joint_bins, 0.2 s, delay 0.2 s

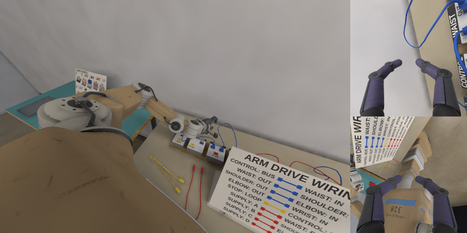R joints 143 47 -125 100 -84 58 -99, 315 -298 1280, -20 36 -91, -57 -80 -19, 28, tips 0 -23 146, 0 22 146. L joints 63 47 -107 101 18 -55 88, 547 278 1010, 87 1 -49, -49 -1 -87, 29, tips 0 23 146, 0 -22 146. Torso joints 652. Base. Head 50 44. Camera 69 63 1526, 46 56 -69, 77 -64 0

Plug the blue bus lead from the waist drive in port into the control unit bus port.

128 128 128 128 128 128 128 57 128 128 128 128 128 128 109 123 157 117 129 108 163 58 128 128 128 128 128 128 128 128 128 128 128 128
